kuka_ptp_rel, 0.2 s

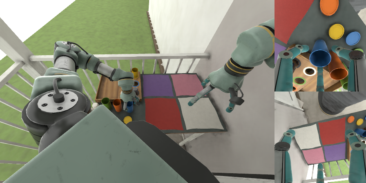R joints 97 16 -85 100 -122 118 135, 453 -13 341, 0 0 -100, 0 100 0, 142, tips 0 -82 147, 71 41 147, -71 41 147. L joints 68 70 -103 129 -142 82 -115, 311 328 88, 0 0 -100, -92 -39 0, 71, tips 0 43 146, 38 -22 146, -38 -22 147. Torso joints 453. Base. Head 41 53. Camera 79 50 702, 45 40 -80, 66 -75 0

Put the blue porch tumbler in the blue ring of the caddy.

L: GRIP(66.9)
L: SET_thumb({thumb_x 0.0, thumb_y -3.5, thumb_z 0.9})
L: SET_index({index_x -2.7, index_y 2.2, index_z 0.9})
L: SET_middle({middle_x 4.1, middle_y 2.1, middle_z 0.1})
